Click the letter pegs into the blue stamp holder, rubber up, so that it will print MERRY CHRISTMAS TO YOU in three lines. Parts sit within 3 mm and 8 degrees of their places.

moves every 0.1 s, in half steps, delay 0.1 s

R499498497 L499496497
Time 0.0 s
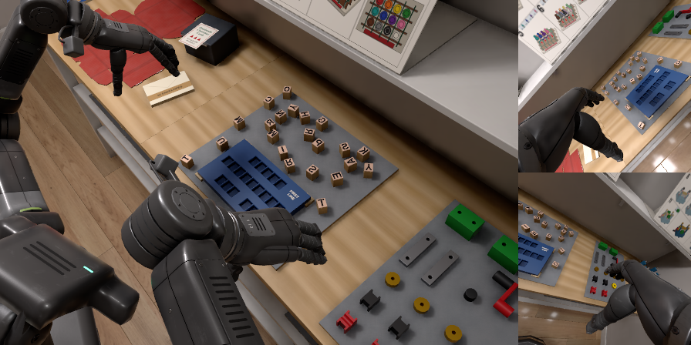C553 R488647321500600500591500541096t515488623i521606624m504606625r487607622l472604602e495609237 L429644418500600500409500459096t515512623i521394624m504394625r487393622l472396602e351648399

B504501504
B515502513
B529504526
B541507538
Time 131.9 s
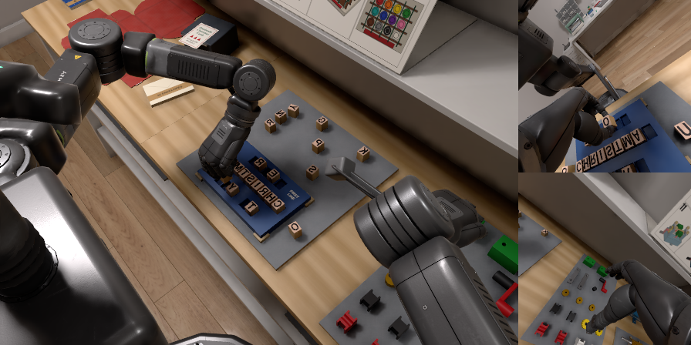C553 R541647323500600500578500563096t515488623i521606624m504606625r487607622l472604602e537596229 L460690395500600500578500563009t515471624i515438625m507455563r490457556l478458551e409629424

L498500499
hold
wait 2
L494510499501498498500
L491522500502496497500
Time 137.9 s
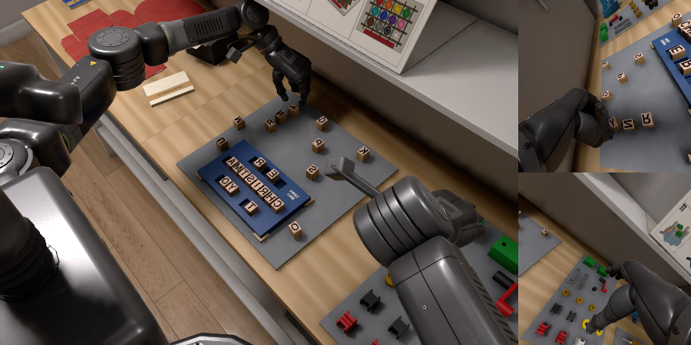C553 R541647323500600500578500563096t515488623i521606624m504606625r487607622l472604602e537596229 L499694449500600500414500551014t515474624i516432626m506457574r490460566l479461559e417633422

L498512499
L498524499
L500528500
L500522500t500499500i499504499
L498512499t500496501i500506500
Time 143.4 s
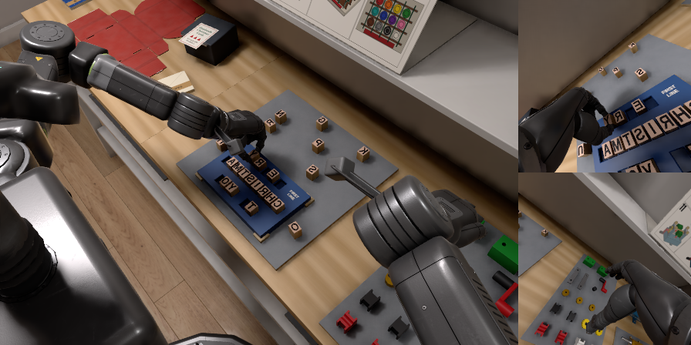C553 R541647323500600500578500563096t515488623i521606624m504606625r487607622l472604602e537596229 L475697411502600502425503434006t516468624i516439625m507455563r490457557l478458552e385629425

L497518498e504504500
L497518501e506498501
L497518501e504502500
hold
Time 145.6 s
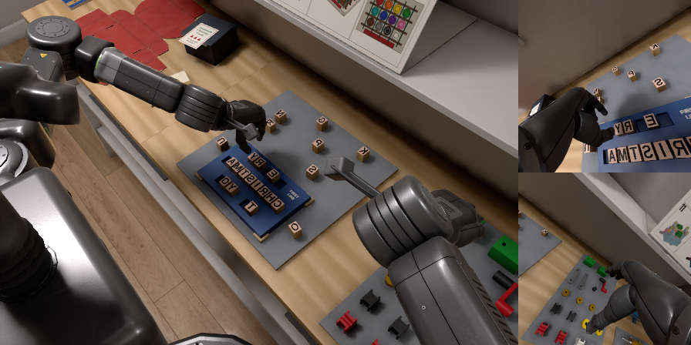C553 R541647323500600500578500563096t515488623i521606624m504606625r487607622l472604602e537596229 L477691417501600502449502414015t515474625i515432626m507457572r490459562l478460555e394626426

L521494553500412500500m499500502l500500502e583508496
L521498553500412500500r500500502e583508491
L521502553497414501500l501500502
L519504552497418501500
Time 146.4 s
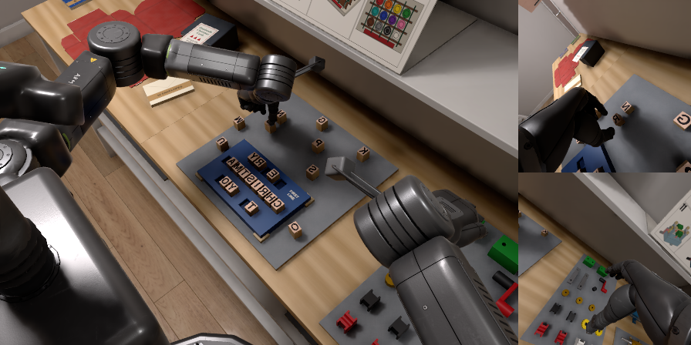C553 R541647323500600500578500563096t515488623i521606624m504606625r487607622l472604602e537596229 L484692437500600500552500415014t515474625i515433626m506457574r490460566l479460559e420631421

L502510505
L499506502
hold
hold
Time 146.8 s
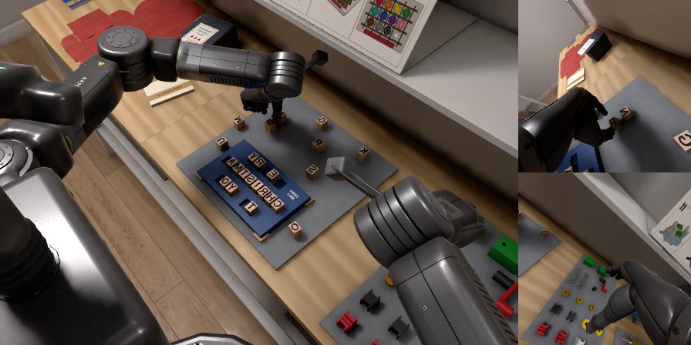C553 R541647323500600500578500563096t515488623i521606624m504606625r487607622l472604602e537596229 L485694438500600500558500418014t515474625i515433626m506457574r490460566l478460559e422633421

hold
L499514502
L499528502
L498532499e506510497
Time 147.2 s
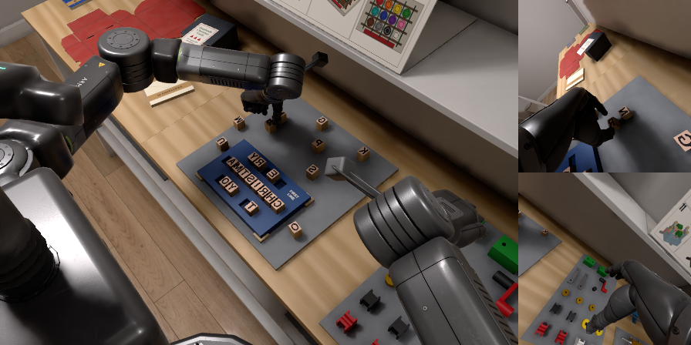C553 R541647323500600500578500563096t515488623i521606624m504606625r487607622l472604602e537596229 L485697438500600500558500418014t515474625i515433626m506457574r490460566l478460559e422634420

L498522499t500496500i500504500
L498510499t500494500i500506500
Li501507500
Lt500495500i501507500
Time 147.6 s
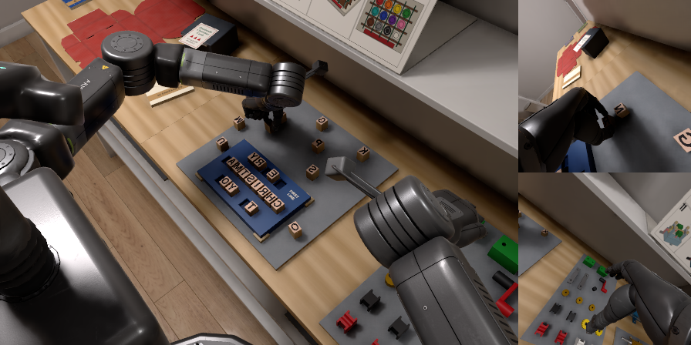C553 R541647323500600500578500563096t515488623i521606624m504606625r487607622l472604602e537596229 L485700438500600500557500418009t515471625i515436626m506457574r490460566l478460559e423635420

Lt500496499i501506498
Lt500492497i501509496m500500497r500500497l500500498
L498496499t501491497i501509496l501500497
L498478499t501488497i501510497r500500497
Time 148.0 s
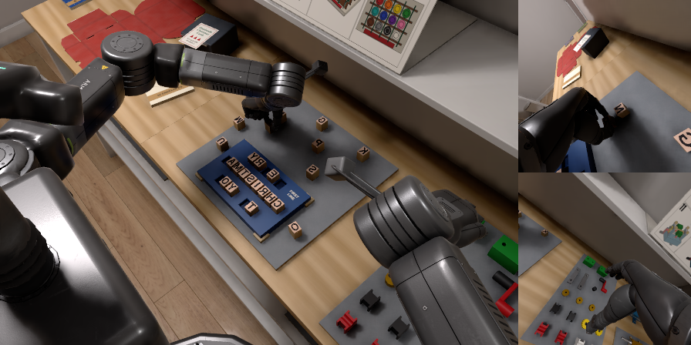C553 R541647323500600500578500563096t515488623i521606624m504606625r487607622l472604602e537596229 L485700438500600500557500418008t515471624i516438625m506456572r490460564l479460557e422635420

L498456499m500500497r500500497l501499498
L498450495500506500500t501489498m500500497r500500497l500500498
L498454487502514501500
L498464471500534500500m500500497r500500497l500500498
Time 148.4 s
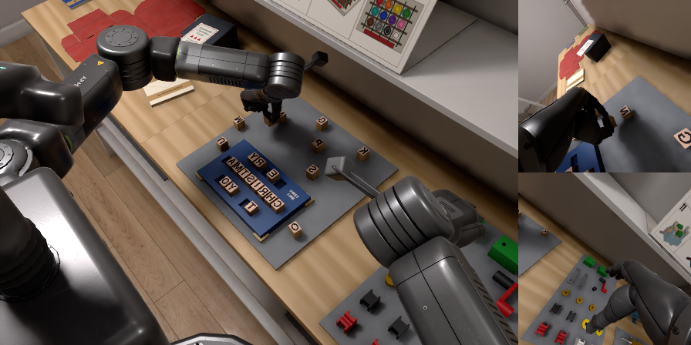C553 R541647323500600500578500563096t515488623i521606624m504606625r487607622l472604602e537596229 L485692437500600500554500416008t515470625i515438626m506456569r490460561l479460555e421631421

L496470454500554500500e463476514
L493480439500574500500t501490497m500500497r500499497l500499498e453476515
L492486429500586500500e447480514
L493494423500590500500m500500497l500499498e443488512
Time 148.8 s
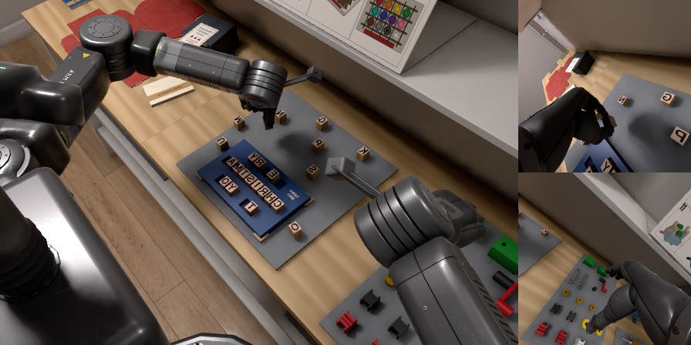C553 R541647323500600500578500563096t515488623i521606624m504606625r487607622l472604602e537596229 L484687426500600501510501400008t515470625i515438626m506456566r490459558l479459553e412627424

L494498421500592500500r499499498e444492510
L494502424500590500500e445496508
L492506427498588499500m500499499l500499499e447498505
L494504437498576499500e455496502
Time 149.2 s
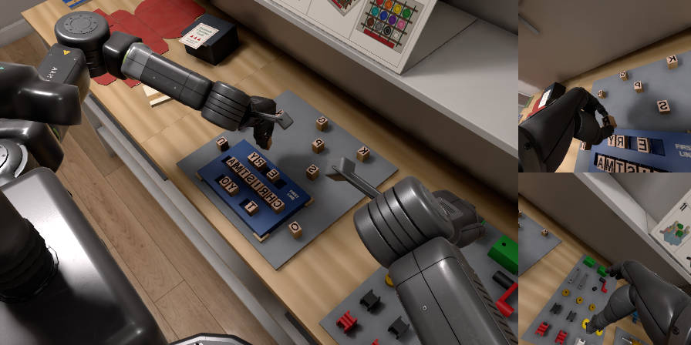C553 R541647323500600500578500563096t515488623i521606624m504606625r487607622l472604602e537596229 L483688410500600501449501414008t515470625i515438626m506456563r490458556l478458551e401625426

L494504449498562499500r500498499
L496500466498542499500
L496502479498524499500
L499504490500510500500
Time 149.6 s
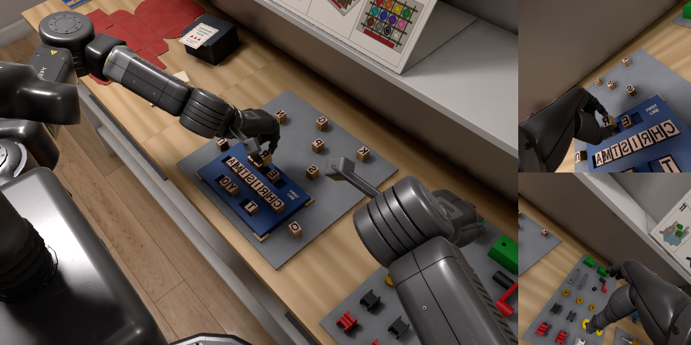C553 R541647323500600500578500563096t515488623i521606624m504606625r487607622l472604602e537596229 L482689402500600500424501435008t515470625i515438626m506455563r490457555l478458551e396625426

L499508497500504500500
L500506500
hold
L498500499
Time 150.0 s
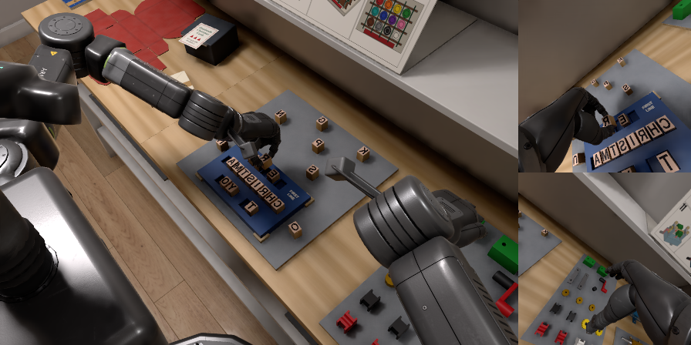C553 R541647323500600500578500563096t515488623i521606624m504606625r487607622l472604602e537596229 L482690402500600500422500437008t515470625i515438626m506455563r490457555l478458551e396626426

L498500499
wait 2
L499512497499498502500
L499524497496498503500
L499528497
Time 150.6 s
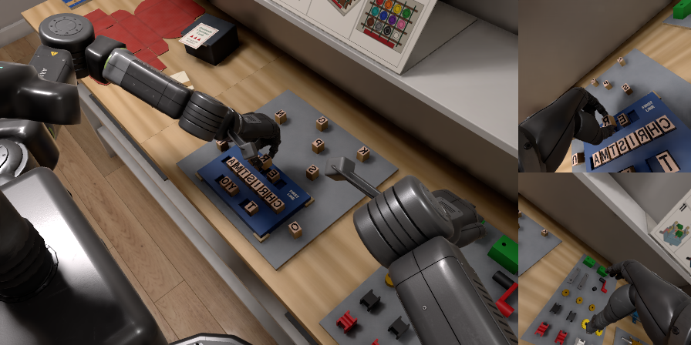C553 R541647323500600500578500563096t515488623i521606624m504606625r487607622l472604602e537596229 L482692402499600500423499436008t515470625i515438626m506455563r490457555l478458551e396627426

L498520499499500502500
L498514499
L498508499
hold
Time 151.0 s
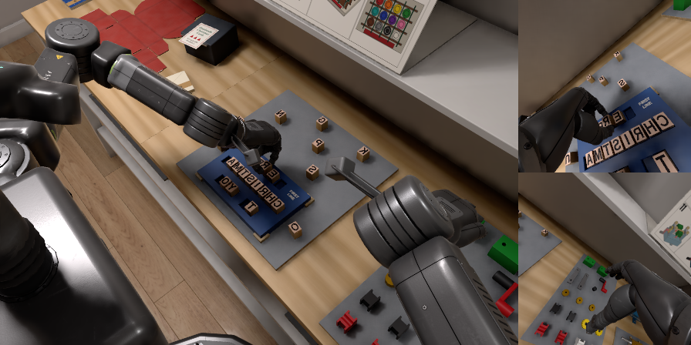C553 R541647323500600500578500563096t515488623i521606624m504606625r487607622l472604602e537596229 L482696402498600499423498436008t515470625i515438626m506455563r490457555l478458551e397629426

L498502499
hold
hold
hold
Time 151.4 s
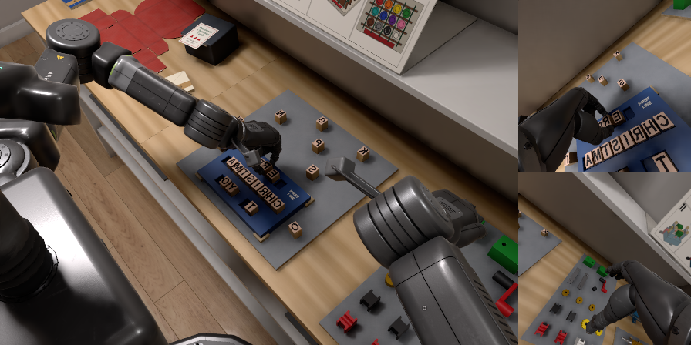C553 R541647323500600500578500563096t515488623i521606624m504606625r487607622l472604602e537596229 L482697402498600499423498436007t515469624i515438626m506455563r490457555l478458551e397629426

L498500499500498500500t502481494i503519494m500500501r500501502l501501501
Lt504469487i506530486m500500502l501501502
L498500499500498500500t505462481i508537480m500500501l500501501
L498502499i508537480r500500499
L498506499m500500499r500499499
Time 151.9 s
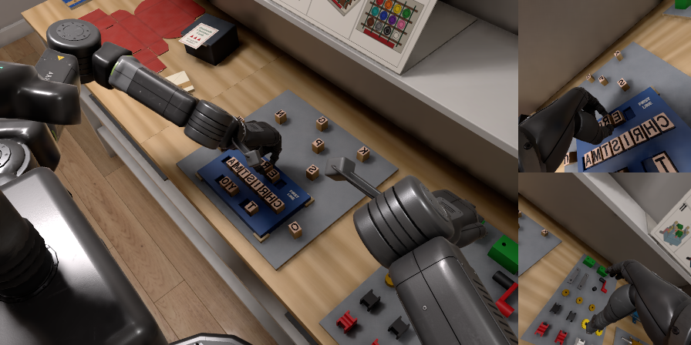C553 R541647323500600500578500563096t515488623i521606624m504606625r487607622l472604602e537596229 L482697402498600499424498435005t516467624i515439625m506455564r490458557l478459552e397629426

L496512500t504464482l500499499
L496514500r500499499
L496518500
L497518501
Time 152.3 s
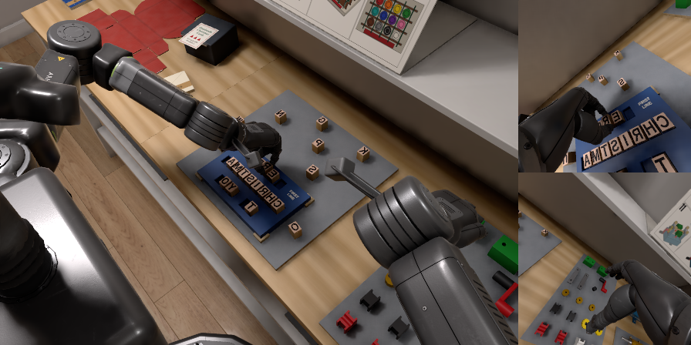C553 R541647323500600500578500563096t515488623i521606624m504606625r487607622l472604602e537596229 L482698402499600499424499435004t515466624i515438625m506455563r490457556l478458551e397630426

L496516500
L497510501
L497512501
Le504498500
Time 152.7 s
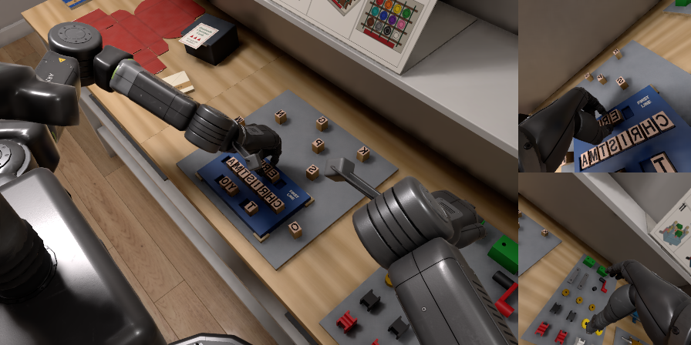C553 R541647323500600500578500563096t515488623i521606624m504606625r487607622l472604602e537596229 L482699402499600499424499435005t515467624i515438625m506455563r490457556l478458551e397631425

hold
hold
hold
L497504501t502480493i503520492
L500500500t500499500i500501500
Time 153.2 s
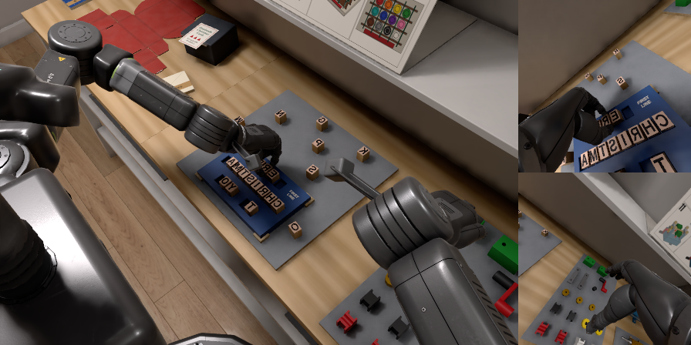C553 R541647323500600500578500563096t515488623i521606624m504606625r487607622l472604602e537596229 L482699402499600499424499435006t515468624i515438625m506455563r490457556l478458551e398630426

L500500500t500501500i500499500
Lt500501500i500499500
Lt500501500i500498500
L500494500i500498500
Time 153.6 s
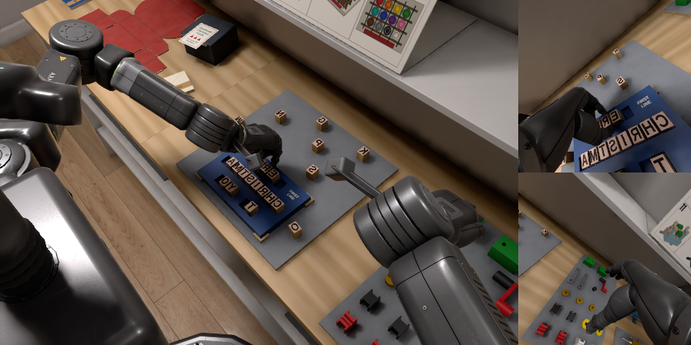C553 R541647323500600500578500563096t515488623i521606624m504606625r487607622l472604602e537596229 L482699402498600499424498435010t515471624i515436626m506455563r490457556l478458551e398630426

L498478499t500504500i500496500m500500502r500502503l501502502
L501460498m500501507r500501503l500501503
L510460499t500502500i500498500m500500506r500502507l501502506
L522472498500498500500m500500503r500500504l500501503
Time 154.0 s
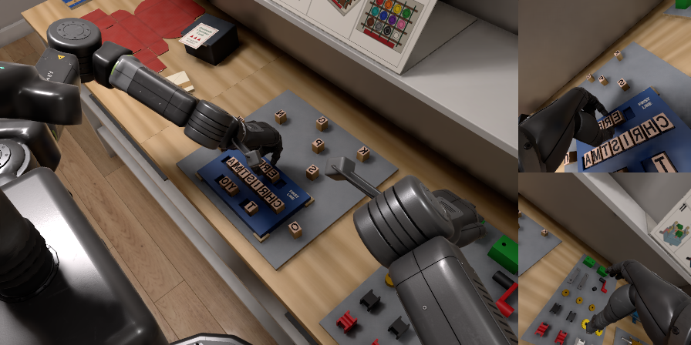C553 R541647323500600500578500563096t515488623i521606624m504606625r487607622l472604602e537596229 L483694402499600499424498435015t515475624i515432626m506456567r490458558l478459553e398627426

L540482497t500499500m500500502r500501503l500500502
L557486497501496498500m500500502r500500502l501501503
L572492494501496498500e572496490
L577498493501494498500m500500502r500500502e577498485
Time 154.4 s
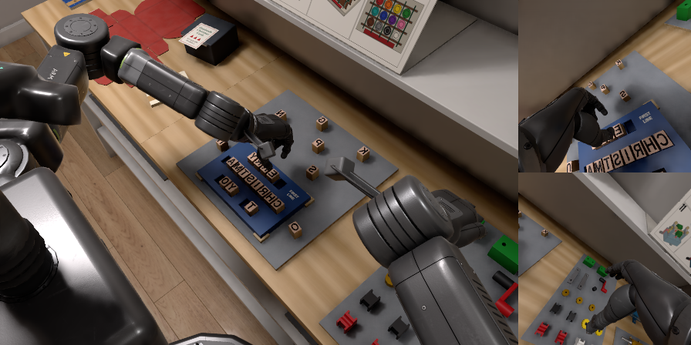C553 R541647323500600500578500563096t515488623i521606624m504606625r487607622l472604602e537596229 L492691401499600499425499434015t515474624i515432626m506456570r490459563l478461557e408627425

L572502494m500500502r500500502l500500501e568502485
L558504495502496497500m500500502l500500501e554506485
L536508497m500500502r500501501
L522510498m500500502r500501501
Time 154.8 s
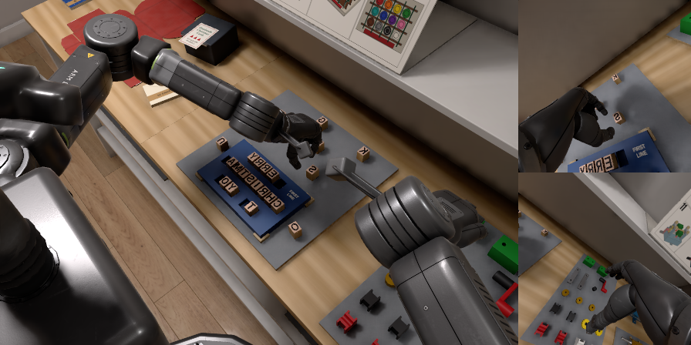C553 R541647323500600500578500563096t515488623i521606624m504606625r487607622l472604602e537596229 L506692400500600500427500432015t515474624i515432626m506456572r490459565l479461559e420627422

L507510499
L503506499
L498502499
hold
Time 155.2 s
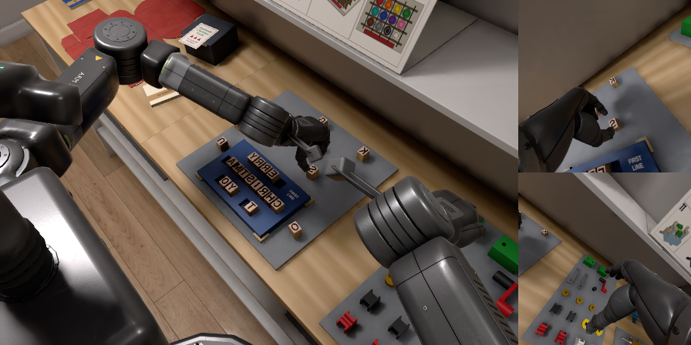C553 R541647323500600500578500563096t515488623i521606624m504606625r487607622l472604602e537596229 L508694400500600500427500431014t515474624i515432626m506457574r490460566l479461560e421628421

hold
hold
L497514501
L496528500
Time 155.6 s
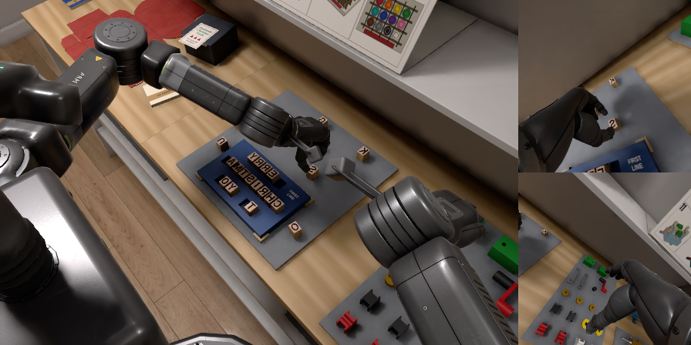C553 R541647323500600500578500563096t515488623i521606624m504606625r487607622l472604602e537596229 L508695400500600500427500431014t515474624i515432626m506457574r490460566l479461560e421629421

L497530498
L498522499t500497500i500504500
Lt500495500i500506500
Lt500495500i500506500
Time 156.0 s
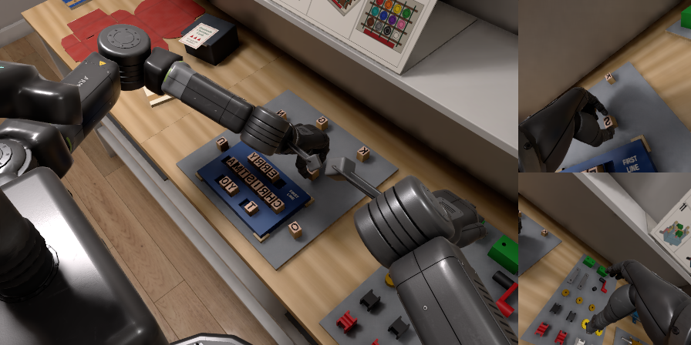C553 R541647323500600500578500563096t515488623i521606624m504606625r487607622l472604602e537596229 L507700400500600500427500431011t515472624i515435626m506457574r490460566l479461560e421632421

Lt500495500i500507500
Lt500498499i500504499
Lt500493498i501508497m500500498r500500498l500499498
L497496501t501491497i502510496m500500497r500500497l501500497
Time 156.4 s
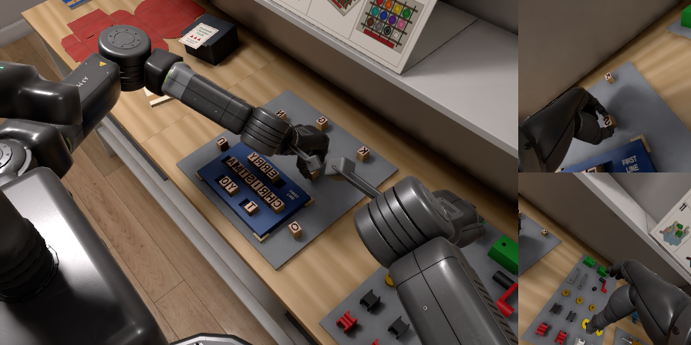C553 R541647323500600500578500563096t515488623i521606624m504606625r487607622l472604602e537596229 L507700400500600500427500431009t515471625i515438626m506456574r490460566l479461559e421632421

L497478501i501508497
L498458499t501489498i501509498m500500497r500500497l501500497
L496450500500506500500t501490498m500500497r500500497
L490456501500516500500m500500497l500500498e482470508
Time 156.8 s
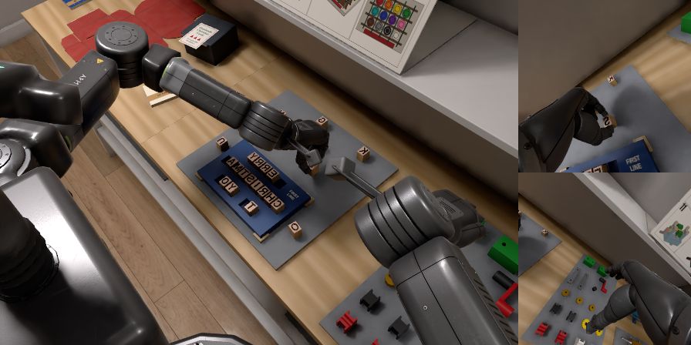C553 R541647323500600500578500563096t515488623i521606624m504606625r487607622l472604602e537596229 L507694400500600500426500432008t515470625i515438626m507456570r490460562l479461556e420629421

L481464505500536500500m500500497r500500497l500500498
L470474509500554500500
L457484511499572502500m500500497r500499497l500499498
L453490510499584502500e417476513
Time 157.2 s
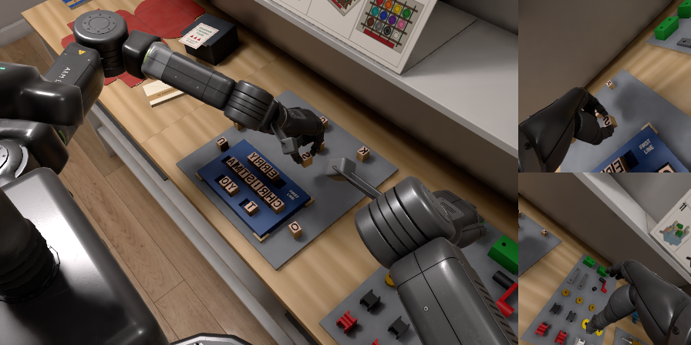C553 R541647323500600500578500563096t515488623i521606624m504606625r487607622l472604602e537596229 L502689401499600500408499461008t515470625i515438626m507456567r491460559l479460553e409624425

L456492510500582500500m500500497l500499498e432462508
L463492509499572497500m500500497r499499499e458452502
L466496508498566499500e468462500
L466496511500564500500
